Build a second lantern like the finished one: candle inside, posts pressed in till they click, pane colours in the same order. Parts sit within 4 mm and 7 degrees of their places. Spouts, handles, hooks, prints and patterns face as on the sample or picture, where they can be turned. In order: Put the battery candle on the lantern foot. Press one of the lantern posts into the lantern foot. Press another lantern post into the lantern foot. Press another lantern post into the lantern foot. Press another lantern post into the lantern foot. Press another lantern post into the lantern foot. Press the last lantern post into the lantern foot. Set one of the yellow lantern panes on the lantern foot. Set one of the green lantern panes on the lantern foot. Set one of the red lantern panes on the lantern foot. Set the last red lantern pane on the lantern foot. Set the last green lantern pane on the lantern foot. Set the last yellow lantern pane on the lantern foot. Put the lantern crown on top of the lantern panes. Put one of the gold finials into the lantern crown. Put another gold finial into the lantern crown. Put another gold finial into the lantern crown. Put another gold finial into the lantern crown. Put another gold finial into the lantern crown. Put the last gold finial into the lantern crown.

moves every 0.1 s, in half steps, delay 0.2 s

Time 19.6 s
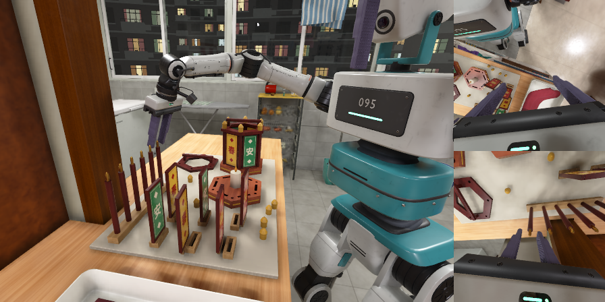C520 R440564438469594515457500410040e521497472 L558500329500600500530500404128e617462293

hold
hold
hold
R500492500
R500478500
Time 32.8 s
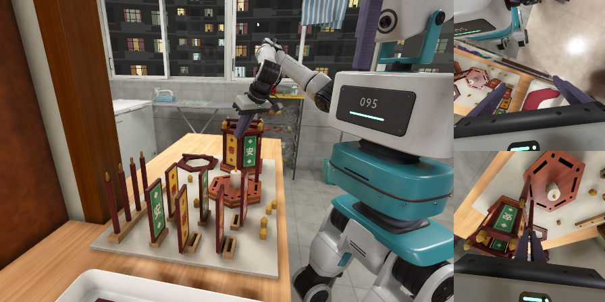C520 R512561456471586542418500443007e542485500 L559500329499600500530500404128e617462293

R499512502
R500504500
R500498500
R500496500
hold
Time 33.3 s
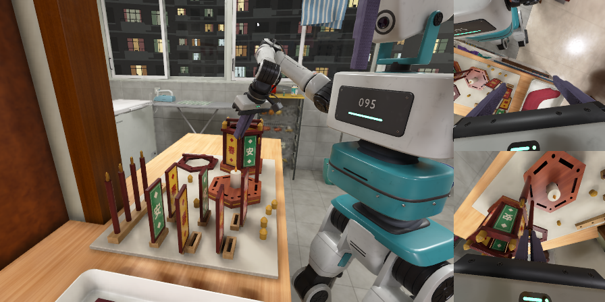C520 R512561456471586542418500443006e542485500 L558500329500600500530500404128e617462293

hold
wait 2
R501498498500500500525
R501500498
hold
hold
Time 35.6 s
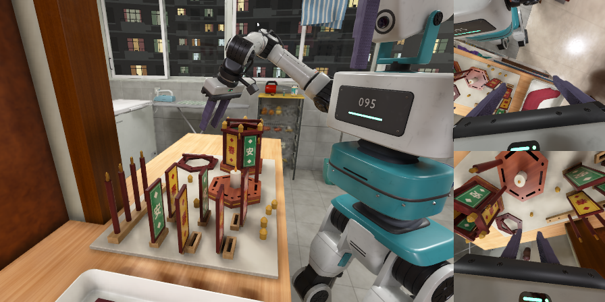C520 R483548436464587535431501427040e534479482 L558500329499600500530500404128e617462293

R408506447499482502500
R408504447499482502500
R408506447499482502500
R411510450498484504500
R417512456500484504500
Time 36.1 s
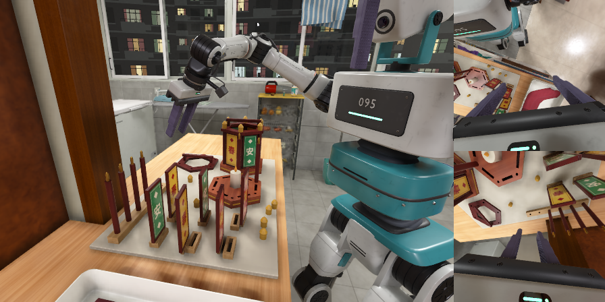C520 R456549420459587528445501416040e524486462 L558500329499600500530500404128e617462293

R431518467501486503500
R448524478499488502500
R468524488
R484518496499496502500
R493510501
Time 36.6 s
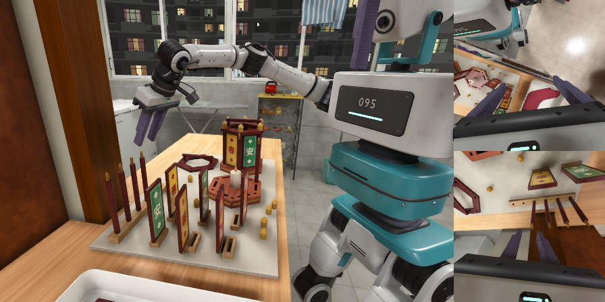C520 R438554411456587522456500410040e520495449 L558500329499600500530500404128e617462293

hold
R500500500
hold
hold
hold
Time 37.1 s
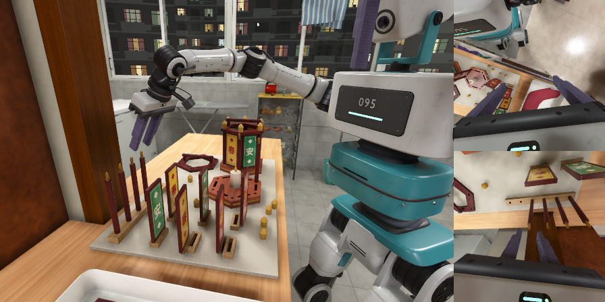C520 R436556411455587521457500410040e520496450 L558500329500600500530500404128e617462293

R499510502
R496520503
R495528504
R493530505
R494524504
R495516502
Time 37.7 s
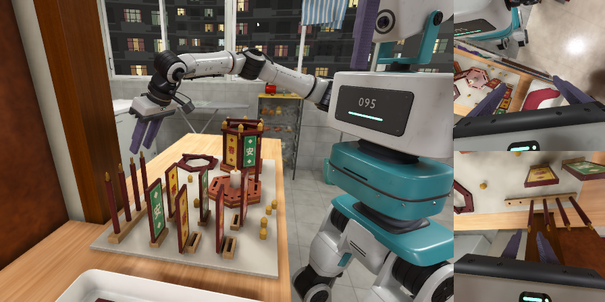C520 R436560412455587522457500410040e519498450 L558500329500600500530500404128e617462293

hold
hold
R501500498500500500460
hold
hold
hold
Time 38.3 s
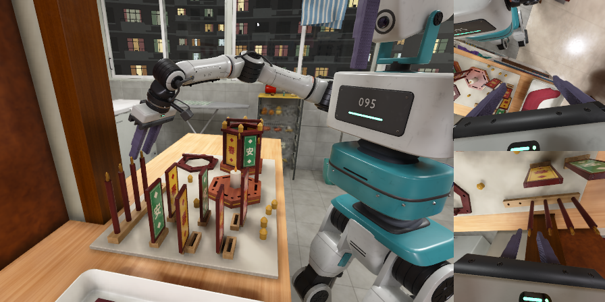C520 R435563412455587522457500410040e519499450 L558500329500600500530500404128e617462293

hold
hold
R500498500
R500486500
R504470502
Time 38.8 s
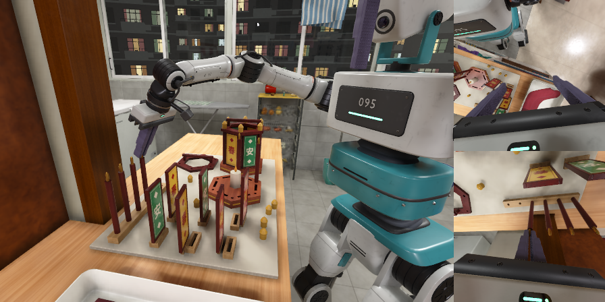C520 R435563412455587522457500410006e519499450 L558500329500600500530500404128e617462293

R519458503
R538456504e516458526
R568466508
R593480511
R604490512
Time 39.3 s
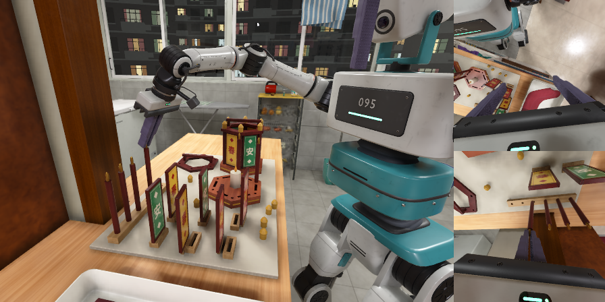C520 R441554412454586521457500410006e521494453 L558500329500600500530500404128e617462293

R606494511
R605494511
R605494511e527470536
R607496510
R607496510
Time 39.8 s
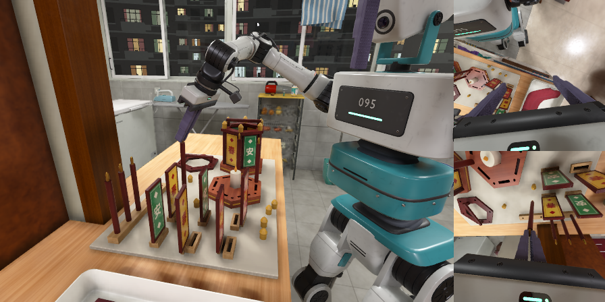C520 R471551416454586521457499410006e529482471 L558500329500600500530500404128e617462293

R605496511
R606496511
R607496510e524474510
R605496509e527470505
R603498510
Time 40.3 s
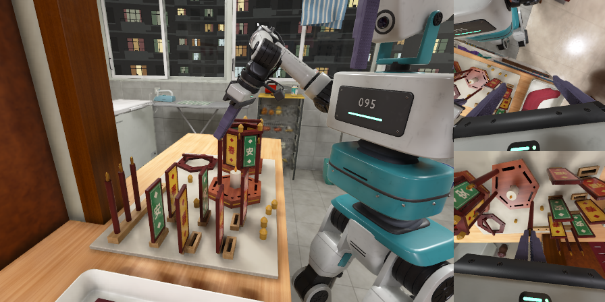C520 R497550418454586521457499410006e534477477 L558500329500600500530500404128e617462293

R597502509
R577514508
R556524504
R530526499501500498500
R510522498
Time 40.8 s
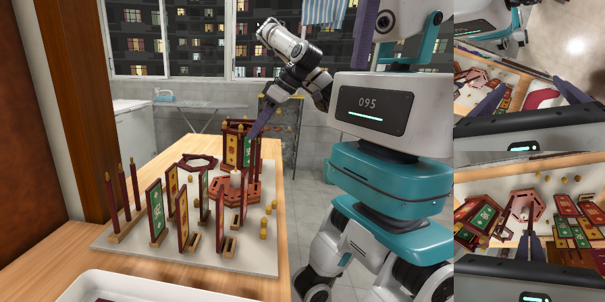C520 R523552421454586521457500410006e539471476 L558500329500600500530500404128e617462293

R502514501
R500506500
hold
hold
hold
R501504498
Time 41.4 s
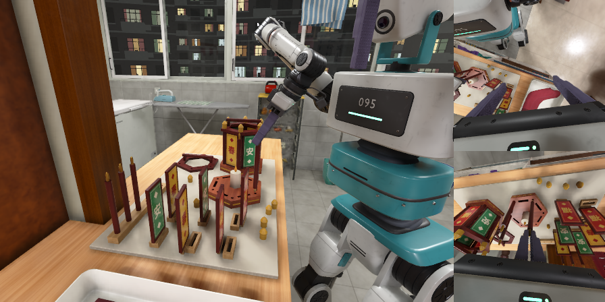C520 R524556421455587522457500410006e538471475 L558500329500600500530500404128e617462293

R504508497
R504512497
R501514498e498498490
R500520500e498500490
R499524502
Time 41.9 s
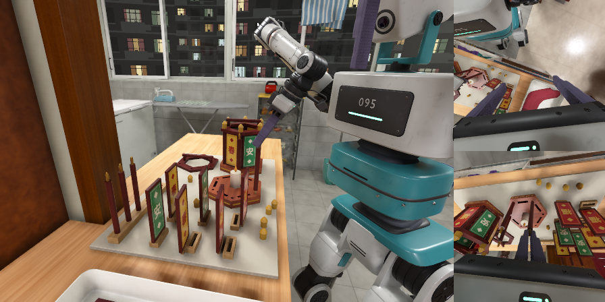C520 R524558420455586522457500410006e538471473 L558500329500600500530500404128e617462293

R497526501
R496526503
R498528504
hold
hold
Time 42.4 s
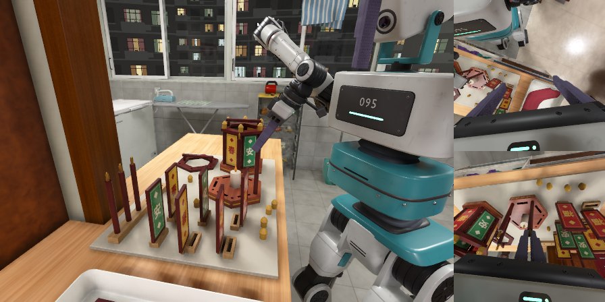C520 R524561421454586523457500410006e536472471 L559500329499600500530500404128e617462293

hold
R498514499
R501506498
R501502498
R501498498
hold
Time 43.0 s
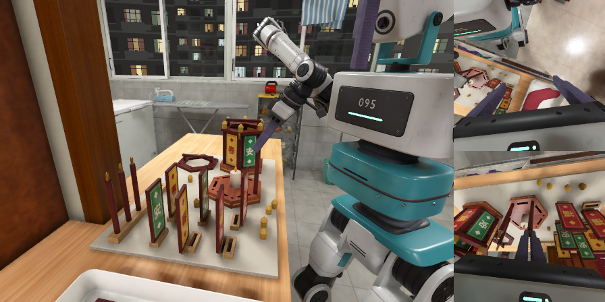C520 R524561421454586523457500410006e536472471 L558500329500600500530500404128e617462293

R501498498
hold
hold
hold
R501500498500500500525
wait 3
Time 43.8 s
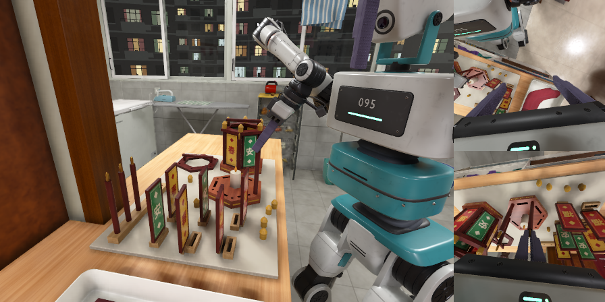C520 R524561421454586522457500410006e536472471 L558500329500600500530500404128e617462293

hold
hold
R502498501
R504486500
R505470496
R491460491500496500500
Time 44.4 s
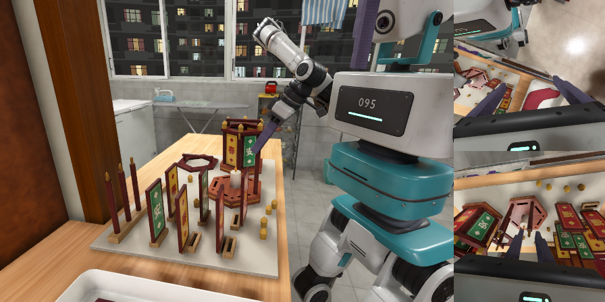C520 R525561420455586522457500410031e537472472 L558500329500600500530500404128e617462293

R469460486500492500509
R436472481500488500500e498508517
R409484476500486500500e486518513
R396494476500484500500e479526510
R391498476500482500500e478528504
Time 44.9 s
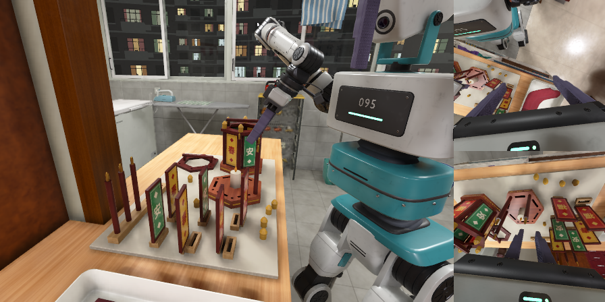C520 R518552417454586519462500408031e538472475 L558500329499600500530500404128e617462293

R391498476499482502500e479526501
R392498474499482502500e479526494
R392500474499482502500e477526488
R392500474499482502500e477526484
R392500474499482502500e478524477
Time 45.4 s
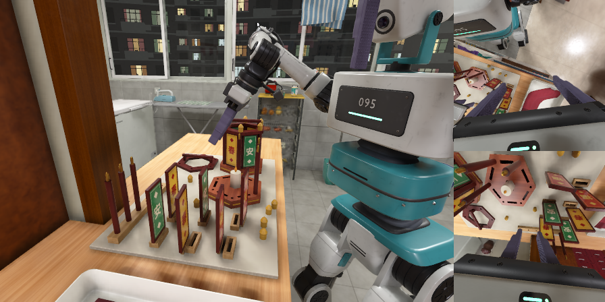C520 R489551411452587512477500403040e532479476 L558500329499600500530500404128e617462293

R394500475499482502500
R392498474499482502500
R393498472499484502500
R395502473499484502500
R401506474498484504500
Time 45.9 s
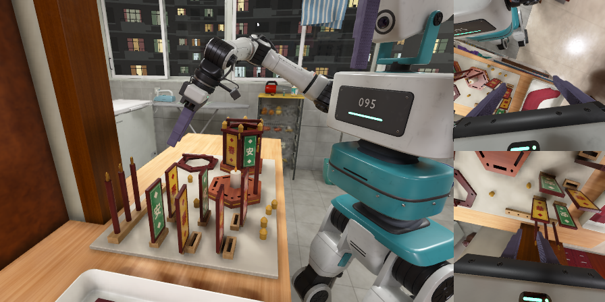C520 R460551404451587504492500400040e526486469 L558500329499600500530500404128e617462293

R419514479500486504500
R438520484501488503500
R462520490499492502500
R481518493
R493510496499498502500
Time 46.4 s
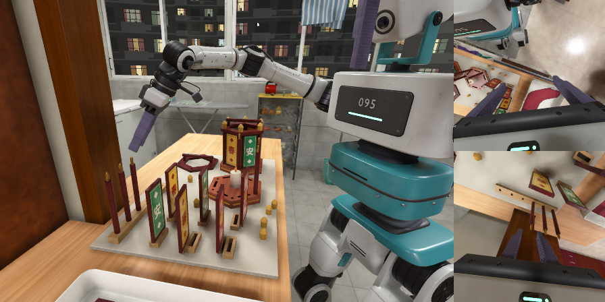C520 R436554399451587498505501400040e520496457 L558500329499600500530500404128e617462293

hold
hold
hold
R498510499
R496520498
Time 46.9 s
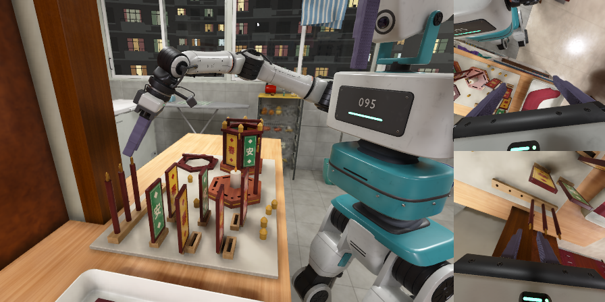C520 R434556398450587496507500400040e519498456 L558500329500600500530500404128e617462293

R494528499
R492530498
R494524499
R496516500
hold
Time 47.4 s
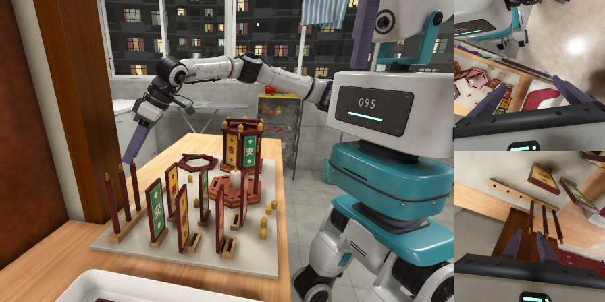C520 R432562398450587496507500400040e518500455 L558500329500600500530500404128e617462293

hold
R500500500500500500460
hold
hold
hold
hold
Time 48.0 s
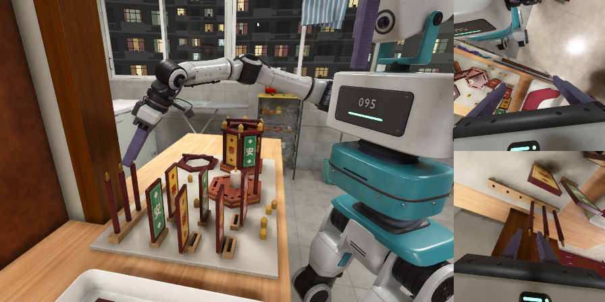C520 R432563398450587496507500400026e518501455 L558500329500600500530500404128e617462293

hold
R500498500
R501486498
R502470501
R512460511500506500500
R526456524500514500500
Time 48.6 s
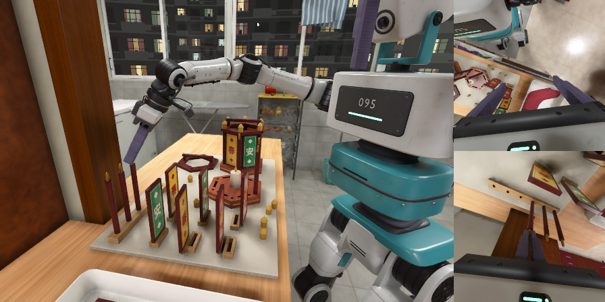C520 R432561398450587496507500400006e518500455 L558500329500600500530500404128e617462293

R550466543500522500500e519456543
R570478560500528500500e525454562
R579488569500530500500e526460567
R581492570501530498500
R581494570499530497500
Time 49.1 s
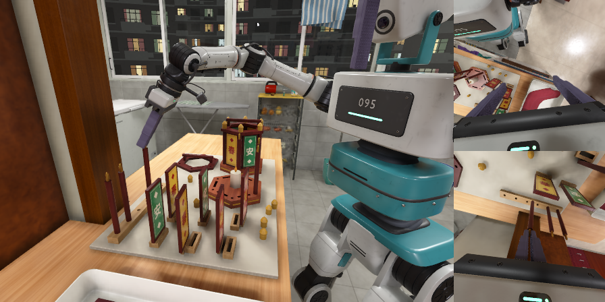C520 R442553407449586504492500400006e522492464 L558500329500600500530500404128e617462293

R581496570499530497500
R583496571501530498500
R584494569502530496500
R582494569502530496500e533484546
R582496569501530498500
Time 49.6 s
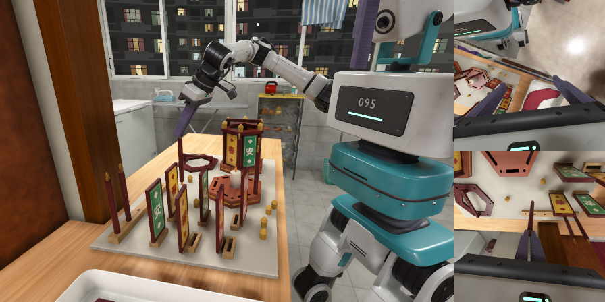C520 R464551426452586517466499406006e530485481 L558500329500600500530500404128e617462293

R580498568501530498500
R576502563501528498500
R560514550501524498500
R543524535501520498500
R522526518501512498500
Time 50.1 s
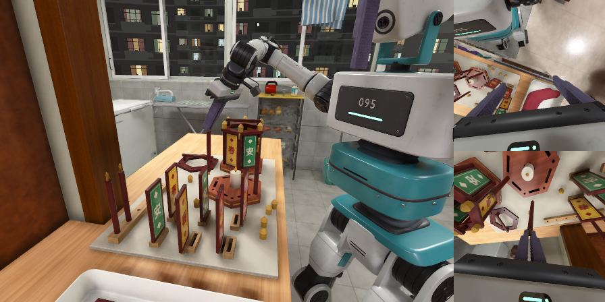C520 R487550445459586529441499420006e539484496 L558500329500600500530500404128e617462293

R508522506
R502512501
R500506500
hold
hold
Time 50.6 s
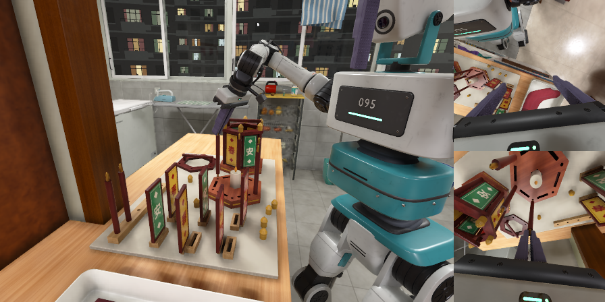C520 R492555448462586533435500424006e539486497 L558500329500600500530500404128e617462293

hold
R500510500e501496498
R500520500
R500526500
R500528500
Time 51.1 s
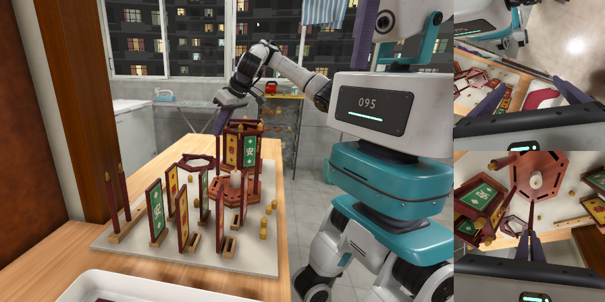C520 R492558448462586533435500424006e539486497 L558500329500600500530500404128e617462293

R497526501
R496526503
R496528503
R498528504
hold
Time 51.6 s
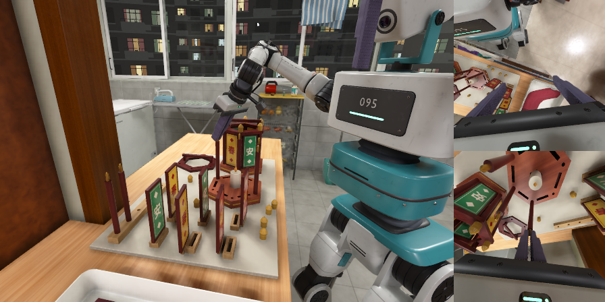C520 R491561448461586533435500424006e537487496 L559500329499600500530500404128e617462293

hold
R499516502
R502506501
R502500501
R501498498
R501496498
hold
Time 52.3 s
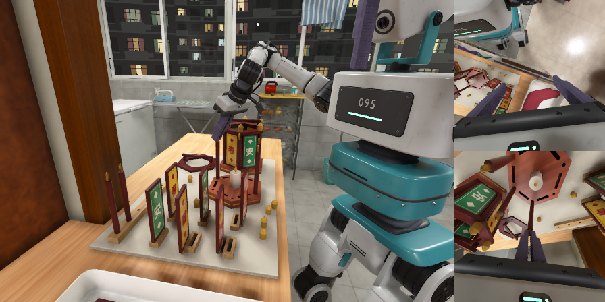C520 R491561448461586533435500424006e538487497 L558500329500600500530500404128e617462293

hold
R501498498
R501500498498500499525
hold
hold
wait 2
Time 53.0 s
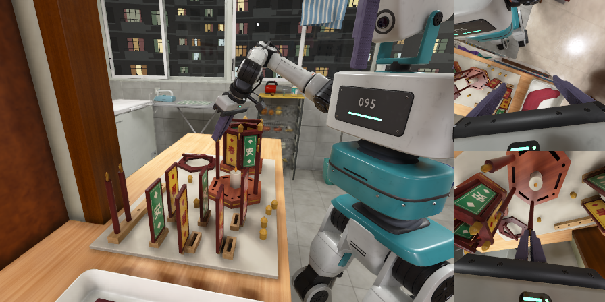C520 R491561448462586533435500424018e538487497 L558500329500600500530500404128e617462293

hold
R500498500
R503484499
R504468493
R495454479501492503500
R481446463503484504509e503472477
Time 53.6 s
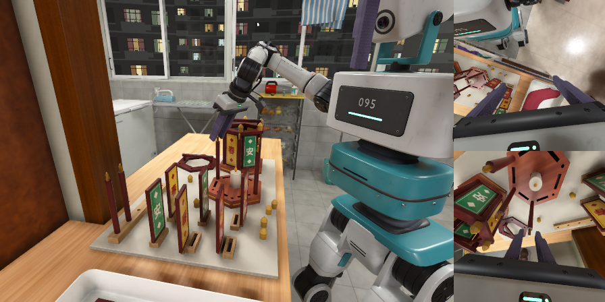C520 R492559448462587532435500424031e538486497 L558500329500600500530500404128e617462293

R456456442503478504500e490472457
R433472424502474505500e477480444
R423490418501472507500
R421498417501472507500
R420502419503470508500
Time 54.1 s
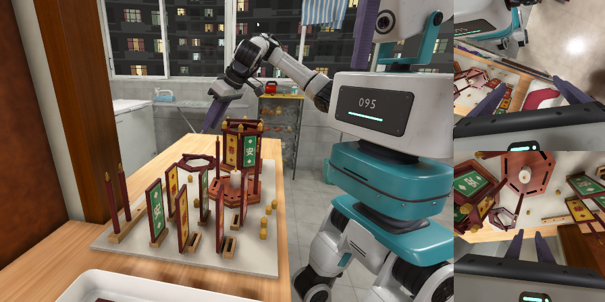C520 R481548433454585526450499414034e535481485 L558500329500600500530500404128e617462293

R418506418503470508500
R419508416501470507500
R418506418501470507500e476514441
R418506418501470507500
R420506419501472507500
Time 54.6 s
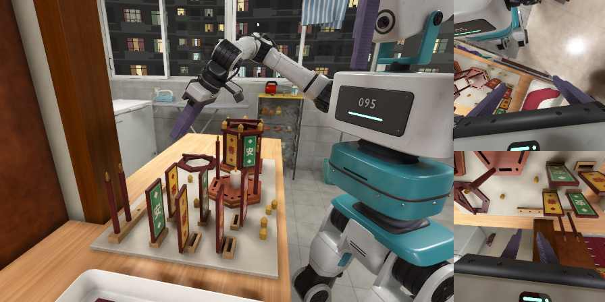C520 R459549411444582514474499403040e526484468 L558500329499600500530500404128e617462293

R421510422500472509500
R425512426500472509500
R437518439501476507500
R450524457502482505500
R467524477500488504500
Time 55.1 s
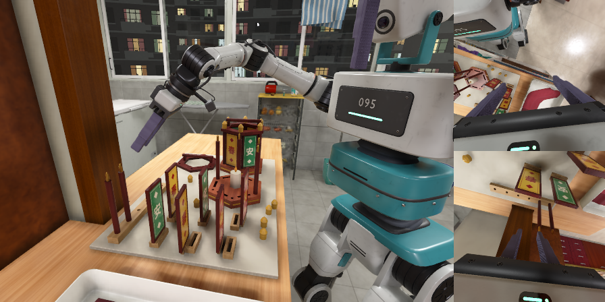C520 R440551392438578501497499400040e522491455 L558500329499600500530500404128e617462293

R480520490498492504500
hold
hold
hold
R497510501
